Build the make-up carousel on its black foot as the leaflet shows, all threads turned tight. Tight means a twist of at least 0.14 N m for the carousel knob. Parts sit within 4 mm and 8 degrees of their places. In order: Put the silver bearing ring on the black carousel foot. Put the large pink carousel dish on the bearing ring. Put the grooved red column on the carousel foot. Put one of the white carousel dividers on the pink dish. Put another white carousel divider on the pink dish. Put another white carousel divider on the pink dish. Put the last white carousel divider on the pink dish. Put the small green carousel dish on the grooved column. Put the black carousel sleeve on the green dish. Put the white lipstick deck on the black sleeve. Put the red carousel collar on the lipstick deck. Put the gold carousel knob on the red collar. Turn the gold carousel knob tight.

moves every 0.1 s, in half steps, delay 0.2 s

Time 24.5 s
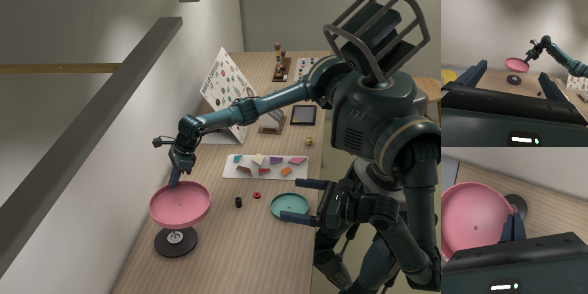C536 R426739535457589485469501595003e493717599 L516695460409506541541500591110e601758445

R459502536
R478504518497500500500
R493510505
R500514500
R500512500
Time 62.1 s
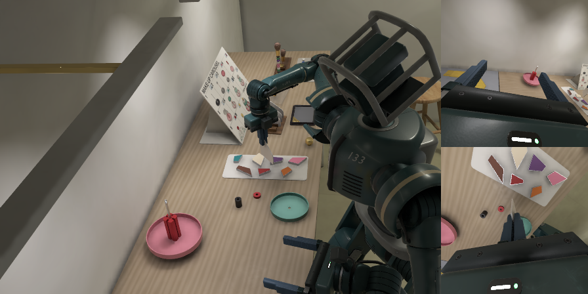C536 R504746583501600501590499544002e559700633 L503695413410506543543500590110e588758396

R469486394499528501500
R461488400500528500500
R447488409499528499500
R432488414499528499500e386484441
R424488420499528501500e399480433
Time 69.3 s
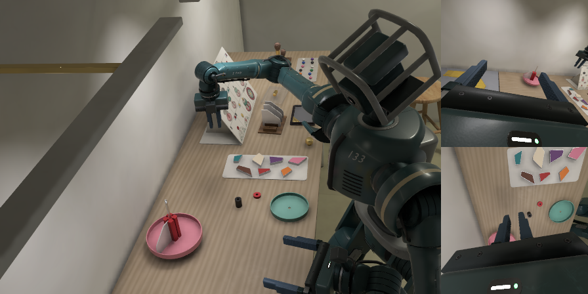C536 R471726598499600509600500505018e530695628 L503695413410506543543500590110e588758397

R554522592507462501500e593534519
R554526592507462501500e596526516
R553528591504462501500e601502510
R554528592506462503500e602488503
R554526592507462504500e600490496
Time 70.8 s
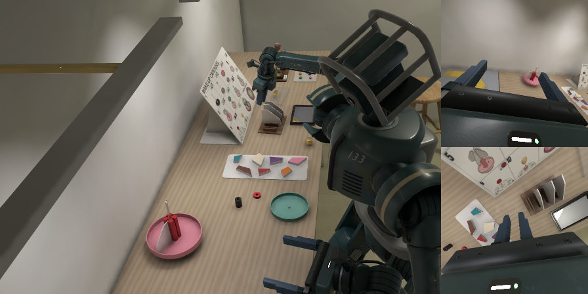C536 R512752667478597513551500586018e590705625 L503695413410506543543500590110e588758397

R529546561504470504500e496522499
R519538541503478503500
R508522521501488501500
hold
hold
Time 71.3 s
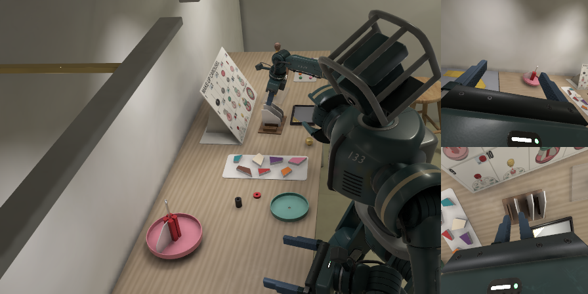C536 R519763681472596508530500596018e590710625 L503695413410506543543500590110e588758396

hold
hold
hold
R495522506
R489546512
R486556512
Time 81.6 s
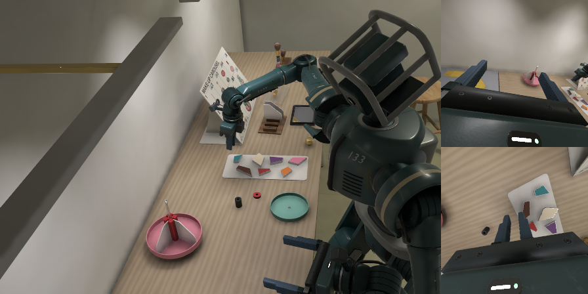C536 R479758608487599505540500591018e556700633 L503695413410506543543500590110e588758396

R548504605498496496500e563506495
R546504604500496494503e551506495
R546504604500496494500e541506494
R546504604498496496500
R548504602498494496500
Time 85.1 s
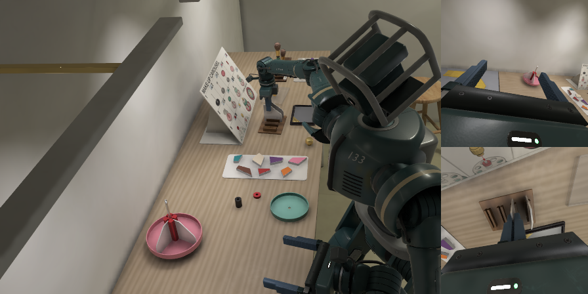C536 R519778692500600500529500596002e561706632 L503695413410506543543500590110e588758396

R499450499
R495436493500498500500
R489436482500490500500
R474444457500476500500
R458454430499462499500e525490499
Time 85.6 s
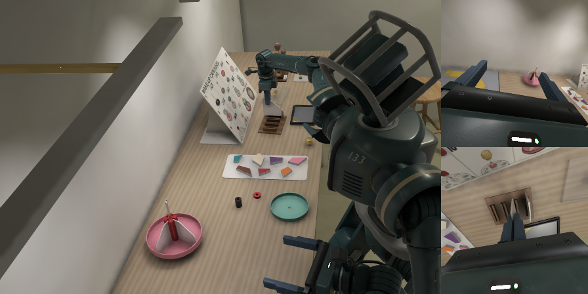C536 R517766690500600501526499597002e565702633 L503695413410506543543500590110e588758396

R447466415499454499500
R441472407500452500500
R443478405500454500500
R443482405497454500500e492502500
R441484407497452500500
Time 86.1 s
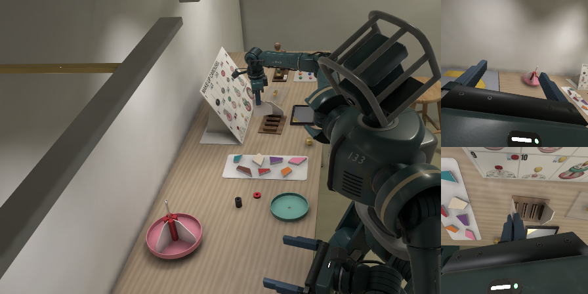C536 R504756669500600502487498599002e570699632 L503695413410506543543500590110e588758396

R440484405497452500500
R443484405499454499500
R443484405499454499500
R440486405500452500500e453502501
R440488405499452501500e448504501
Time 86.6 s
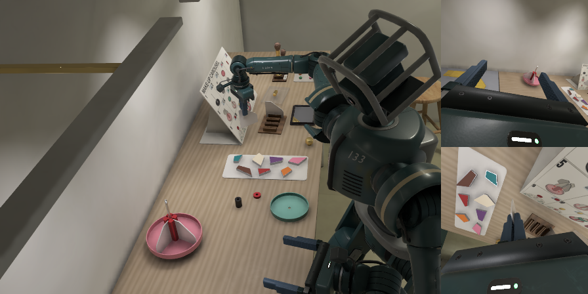C536 R489752644500600501447500585002e562698633 L503695413410506543543500590110e588758397

R441488407497454500500e442500499
R444488407499454499500e437496495
R443488405500454500500e432496492
R441488404500452500500
R440488405499454501500
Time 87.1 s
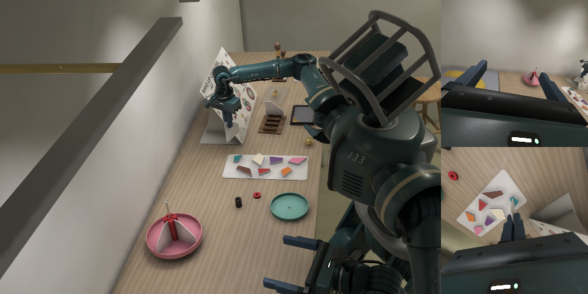C536 R473748619500600501416500554002e546698632 L503695413410506543543500590110e588758396

R441490404497454500500
R443492405499454499500
R441492407500452500500
R440492405499452501500
R441492404499454501500
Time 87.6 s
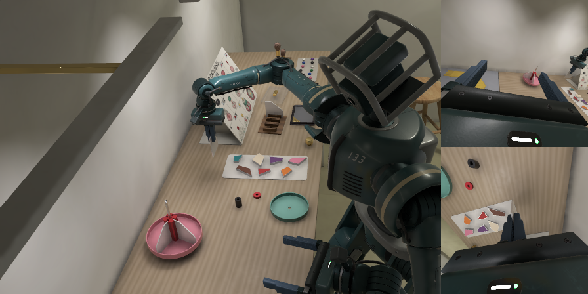C536 R456745592500600500400500509002e525697625 L503695413410506543543500590110e588758396

R443492405500454500500e421490445
R443492405500454500500e425488440
R441494407499454501500
R443496405499452501500
R443496405500452500500
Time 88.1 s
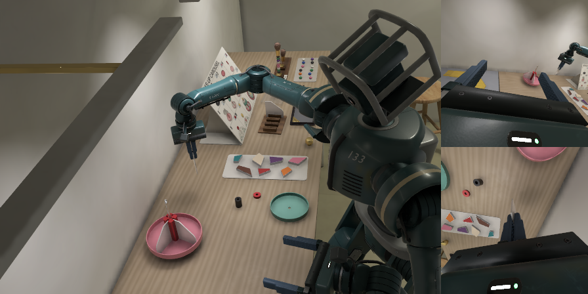C536 R440743567500600500406500467002e504695610 L503695413410506543543500590110e588758396

R443498405500454500500
R441500404499454501500
R441502404499454501500
R443506408499454501500
R446512411499454501500
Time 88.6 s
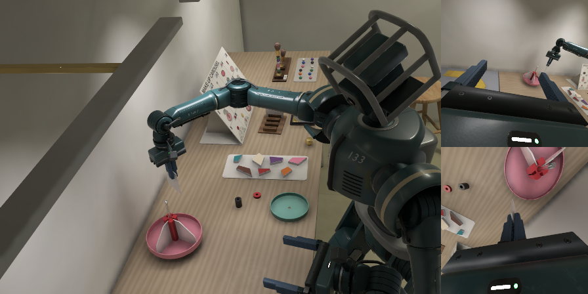C536 R424743542501600500428500431002e487695587 L503695413410506543543500590110e588758396

R457518429499462501500
R469520451500472500500
R482514475
R494504492500496503500
hold
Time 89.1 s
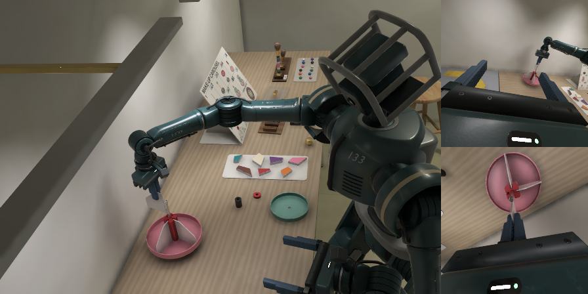C536 R416747528501600500448501415002e481696564 L503695413410506543543500590110e588758396

R500500503500500500500
hold
hold
R504502498
R507506498
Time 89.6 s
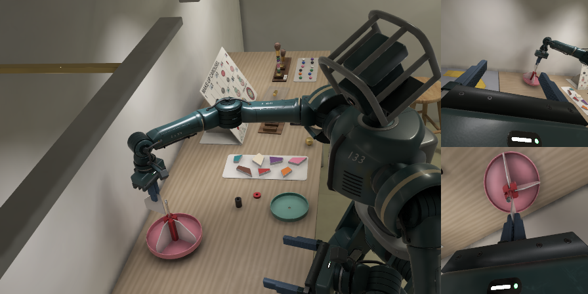C536 R416747528500600500448500415002e481696564 L503695413410506543543500590110e588758396

R507512498
R503520500
R500536500
R500550500
R500564500
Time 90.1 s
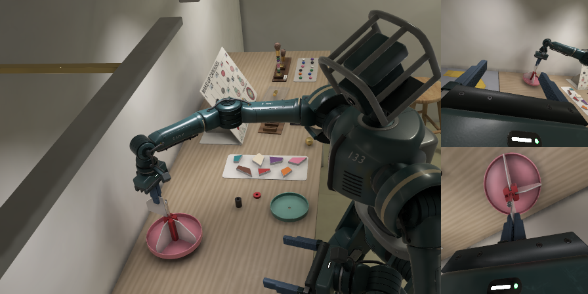C536 R417753527500600500448500415002e481698565 L503695413410506543543500590110e588758396

R500570500499500501500
R501564499
R503554500
R501540499
R500528500
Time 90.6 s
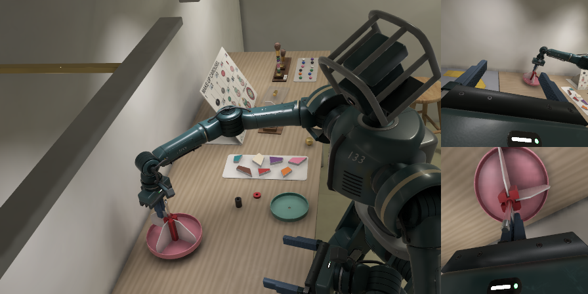C536 R417769527500600500448500415002e482706565 L503695413410506543543500590110e588758396

R500516500
hold
hold
hold
R500504500500500500516
hold
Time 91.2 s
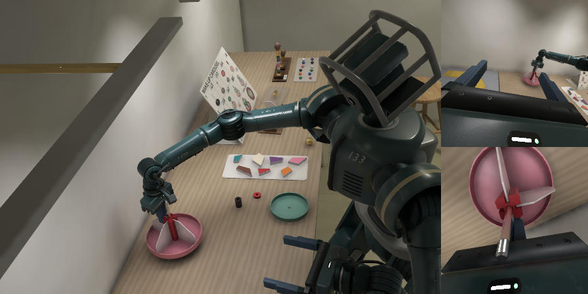C536 R417771527500600500448499415002e482708565 L504695413410506543543500590110e588758396

hold
hold
hold
hold
hold
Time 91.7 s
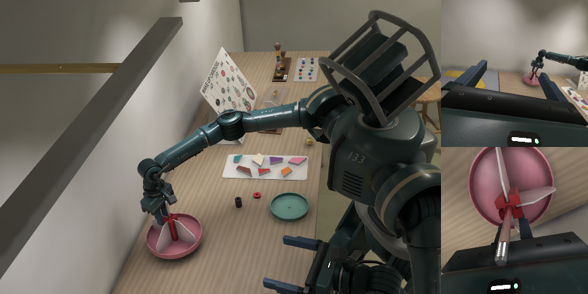C536 R417772527500600500448499415018e482708565 L503695413410506543543500590110e588758396

hold
R499498499
hold
hold
hold
R500472500
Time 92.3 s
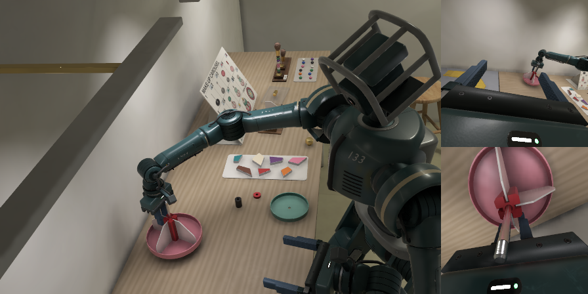C536 R417772527500600500448499415018e482708564 L503695413410506543543500590110e588758396

R500444506500502500500
R508432526499512499500
R523442553500524497500
R533460580498536496500
R539476594498544496500
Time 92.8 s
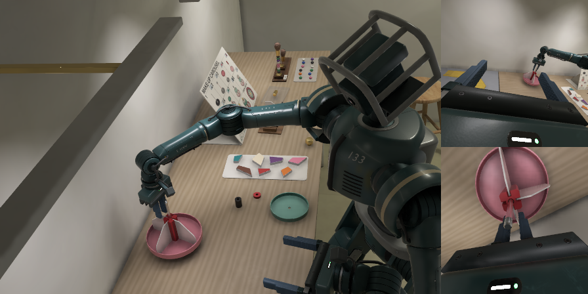C536 R419760533500600499441499419018e483702572 L503695413410506543543500590110e588758396

R542490603497546494500
R544494604496546496500
R545498602496544496500e552490592
R546498604497546497500e561492587
R546498601497546497500e561496579
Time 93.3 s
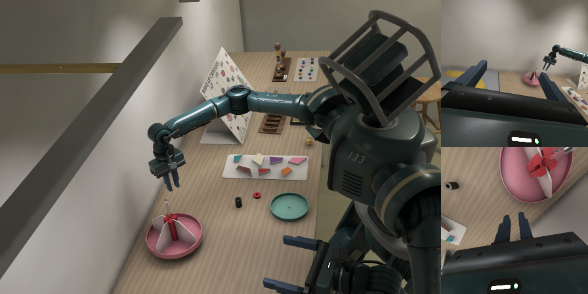C536 R430756559502600495414499450018e494700599 L503695413410506543543500590110e588758396

R548500602497546497500
R548502599496546499500
R548500599496546499500
R551502599496546499500
R553504599496544499500
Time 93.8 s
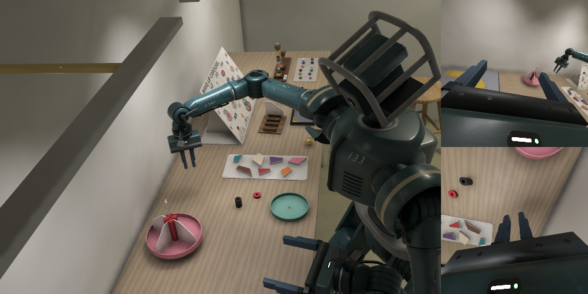C536 R443756585500600491401499490018e512700618 L503695413410506543543500590110e588758396

R553502599496546499500
R553502596494546500500
R555504595496544502500
R557504595496544502500
R559502596496546502500
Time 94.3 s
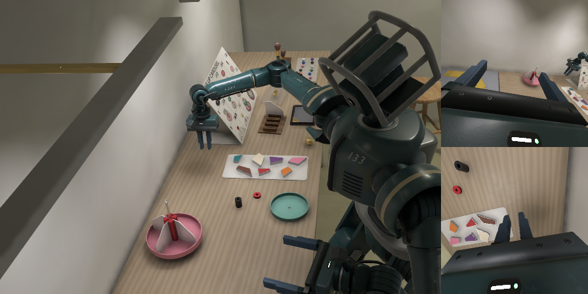C536 R456757608496599487404500527018e534698629 L503695413410506543543500590110e588758396

R559504596496546502500
R560504595499546501500
R560504592499546501500
R564504593497546503500e565498505
R566506591497544503503e564502501
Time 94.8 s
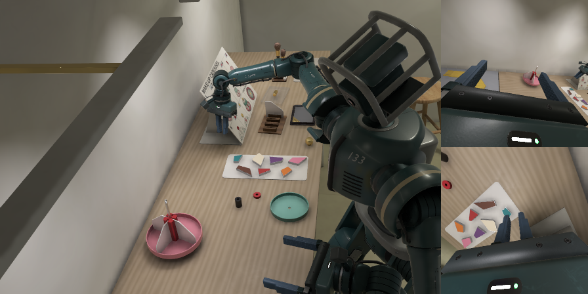C536 R474758636488598487426500568018e554695633 L503695413410506543543500590110e588758396

R564506590497544503500
R568506591497546503500
R568504591499546504500
R570504590499546504500e546502493
R568504588500546506500e541506494
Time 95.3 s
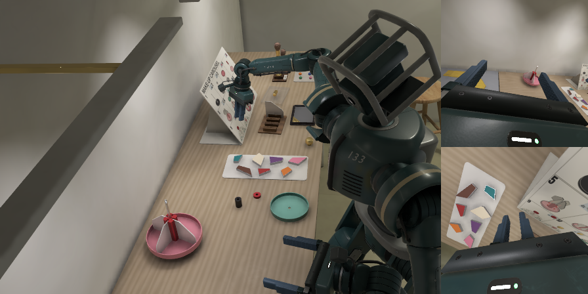C536 R489760657481598490456500590021e569695632 L503695413410506543543500590110e588758397

R570506587500546506500e535506494
R574506588499546504500e531508493
R573506587499544504500
R575506587502544504500
R572504581502544504500
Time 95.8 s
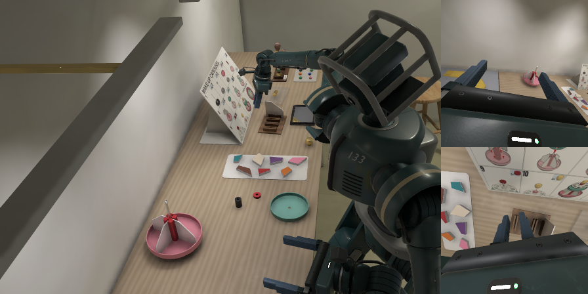C536 R510761683473596499501501600021e577697630 L503695413410506543543500590110e588758397

R559504566503536503500
R544504550501526501500
R523502526501514501500
hold
R500500500
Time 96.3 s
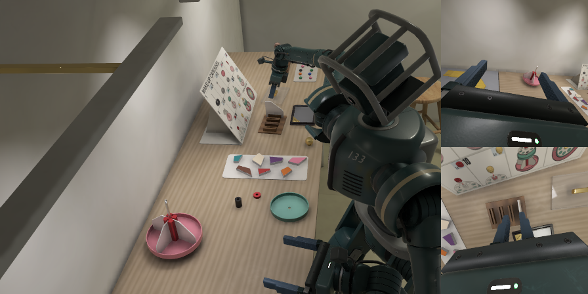C536 R524763698472596508528500596021e578698630 L503695413410506543543500590110e588758397

hold
R499504501
R495524506
R491544510
R485556511
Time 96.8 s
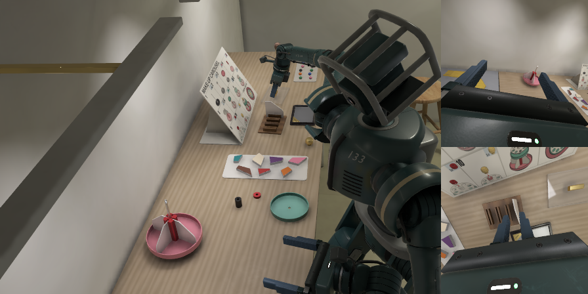C536 R524763698472596509529500596021e577699630 L503695413410506543543500590110e588758397

R486554509
R489544506
R490532505
R494516503
hold
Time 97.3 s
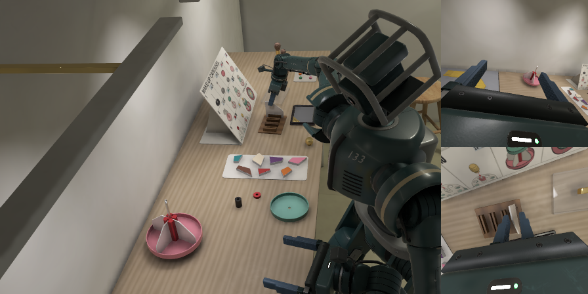C536 R521776700472596508529500596021e570705632 L503695413410506543543500590110e588758397

hold
R500500500501500499479
hold
hold
hold
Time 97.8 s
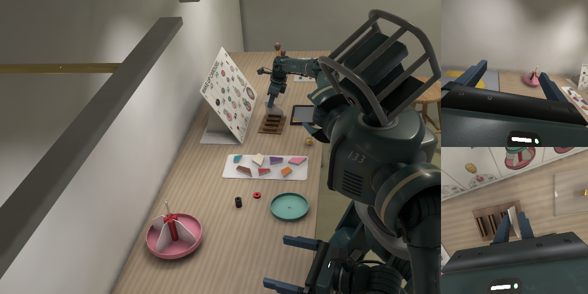C536 R520778701473596509529499596010e569706632 L503695413410506543543500590110e588758397

hold
hold
R500500500
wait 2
R500476500e507494501
R500452497e516482501
R497438492499498501500
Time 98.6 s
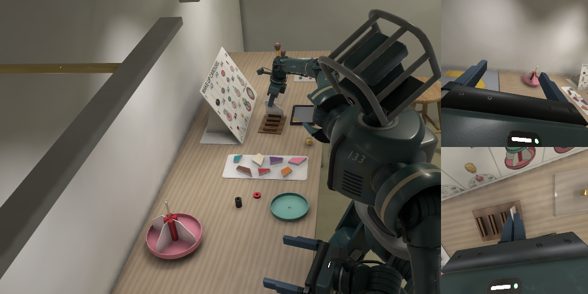C536 R520777701473596509529499596002e570705632 L503695413410506543543500590110e588758397

R492436482499494501500
R475446456499488499500
R459458428499482499500
R450470409500480500500
R450480404499480501500e529482491
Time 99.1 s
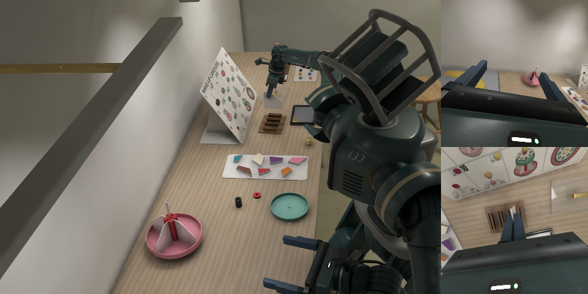C536 R517762694472596507523500597002e577697631 L503695413410506543543500590110e588758397

R447484401499478501500e518488495
R447486404500478500500e512490495
R448488402499478499500e500492500
R448490402497478500500
R447490404499478501500
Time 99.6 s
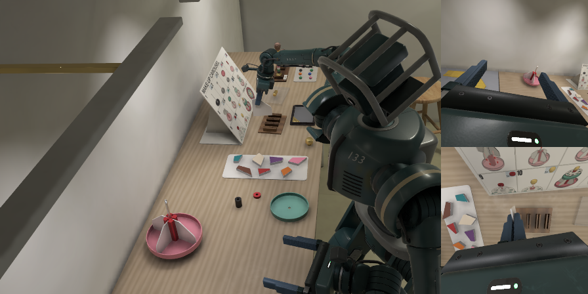C536 R502757666471596501502499600002e582693629 L503695413410506543543500590110e588758397

R448490402500478500500
R448490402499478499500
R447490401497478500500e465502509
R447492401499478501500e462508509
R448492402500480500500e457508509
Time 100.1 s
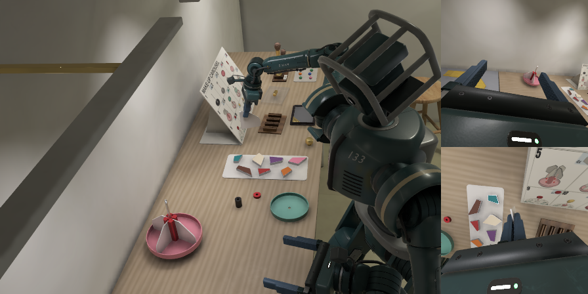C536 R489754643472596496484500599002e576691630 L503695413410506543543500590110e588758397

R448494402500480500500
R447492401499478501500
R447494401499478501500
R450492404499478499500
R449494401499478499500
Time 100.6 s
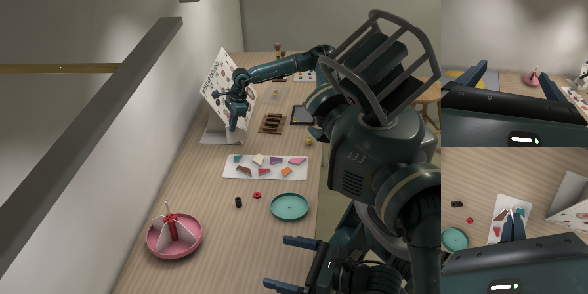C536 R474752615473596490463500593002e562692633 L503695413410506543543500590110e588758397

R448494402500478500500
R448494402499478501500
R450494404499480501500
R448494402500480500500
R448494402500478500500
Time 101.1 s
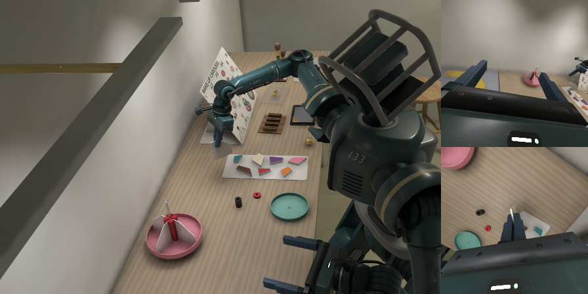C536 R461750591475596484447500585002e540696631 L503695413410506543543500590110e588758397

R448494402499478501500
R450494404499480501500
R450494404500480500500
R448494402500478500500
R447494401500478500500e417504436
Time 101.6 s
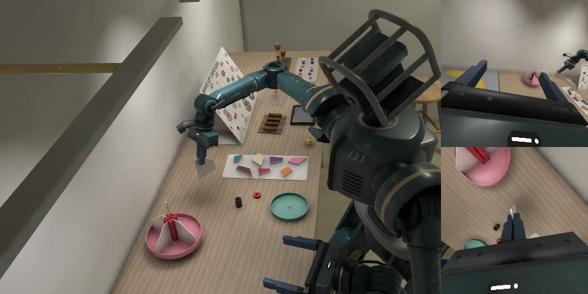C536 R448748566479596480432500573002e516701621 L503695413410506543543500590110e588758397

R448494402499478501500
R450494404499480501500
R454496410499480501500
R462496426500484500500
R472498445500488500500
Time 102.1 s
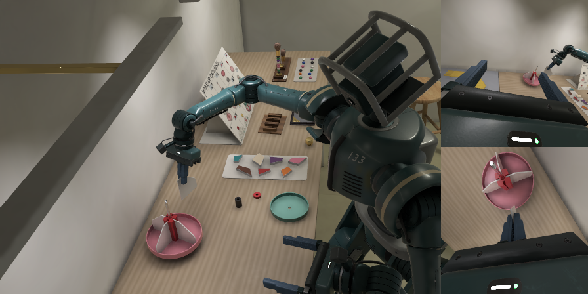C536 R434747540483596476419501558002e496702602 L503695413410506543543500590110e588758396

R484498470
R495500490499498501500
hold
hold
R500504500501500501500
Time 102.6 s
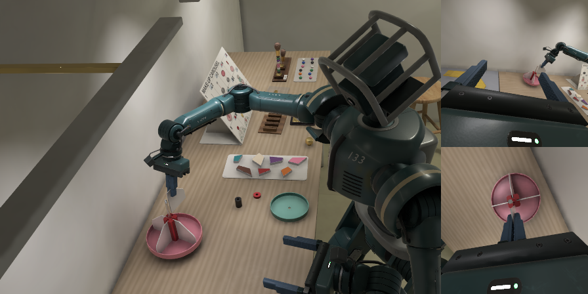C536 R429746530485596475415500552002e492702595 L503695413410506543543500590110e588758396

R500510497
R500516497
R500522500
R500534500
R500550500
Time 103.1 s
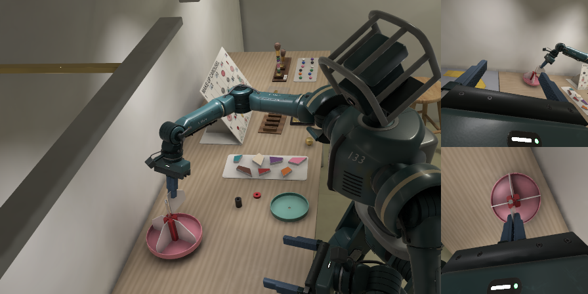C536 R429749530484596475415499552002e492703595 L503695413410506543543500590110e588758396

R500564500
R500570500
R499564499
R499554499
R500542500
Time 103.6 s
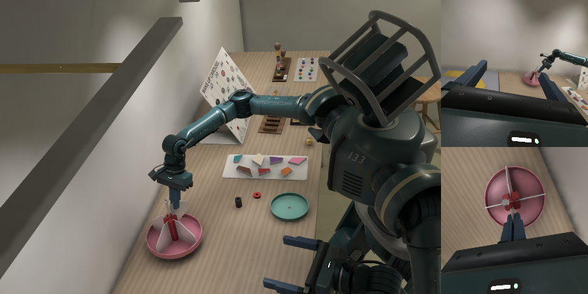C536 R429764530485596475415500552002e492709594 L503695413410506543543500590110e588758396

R501528501
R500514500
hold
hold
hold
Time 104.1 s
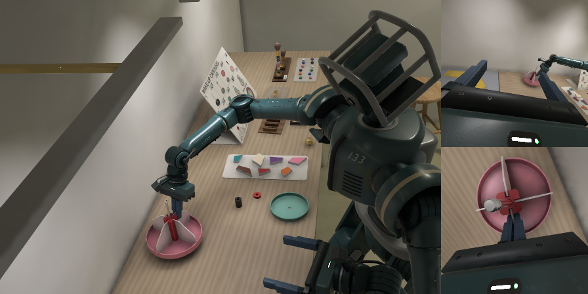C536 R428771530484596475415499552002e492712593 L504695413410506543543500590110e588758396

R500504500500500500516
hold
hold
hold
hold
hold
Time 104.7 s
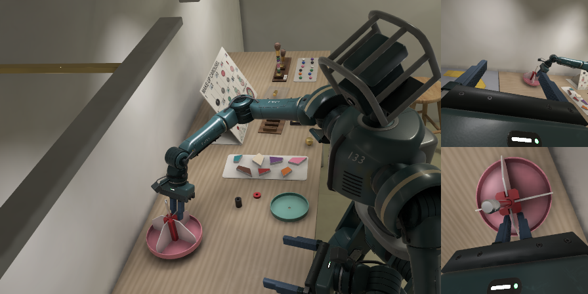C536 R428772530484596475415499552018e492712593 L503695413410506543543500590110e588758396

hold
hold
hold
R505474507
R511446515500498500500
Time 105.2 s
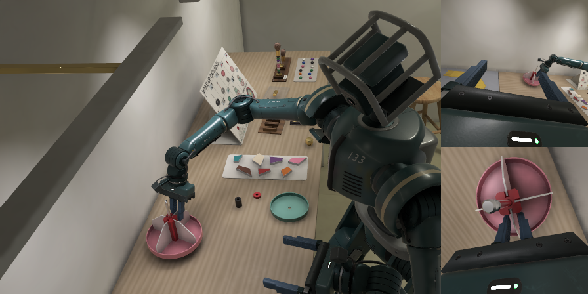C536 R428772530484596475415499552018e492712593 L503695413410506543543500590110e588758396

R524426521500492500500
R541428526500484500500
R567444530497474500500
R591468533497468500500
R604494534497468500500
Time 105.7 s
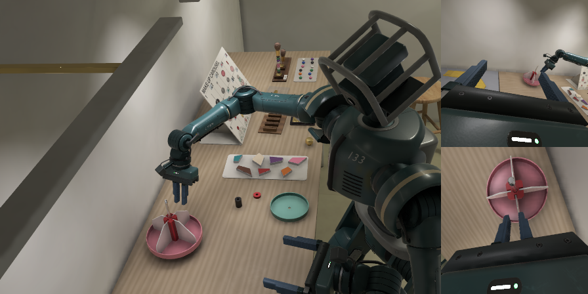C536 R438756535487595473409499542018e498706603 L503695413410506543543500590110e588758396

R608512530497468500503
R609524528496466499500
R606528526496466499500
R606534526496466499500
R607536524496466499500
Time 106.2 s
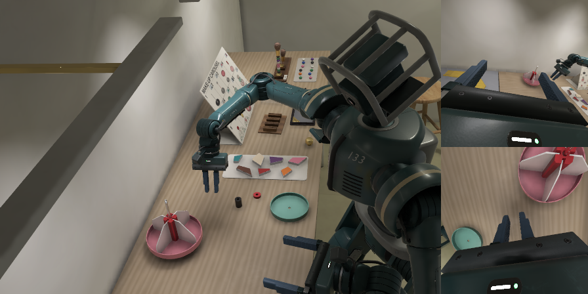C536 R465759543495595468401499514021e515704619 L503695413410506543543500590110e588758396

R607538524496466499500
R603540523496468499500
R599542522497468497500
R596542522497468497500
R580534518497474497500
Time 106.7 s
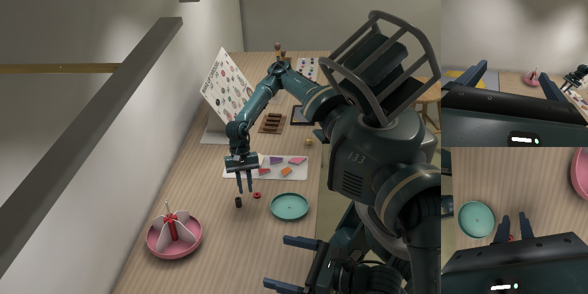C536 R495770549507593464402500480021e532700628 L503695413410506543543500590110e588758396

R560526514499482499500
R530514506500490500500
R509504502
hold
hold
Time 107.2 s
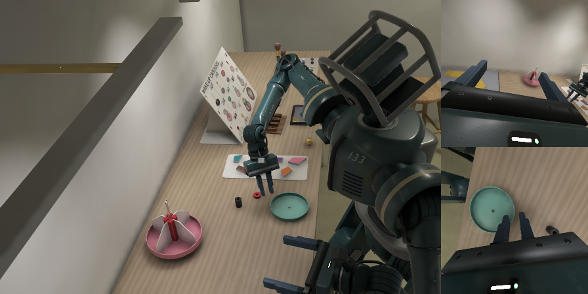C536 R506775552511593465405500469021e538697630 L503695413410506543543500590110e588758396

hold
hold
R505526488
R510552477
R513564474
R511562475
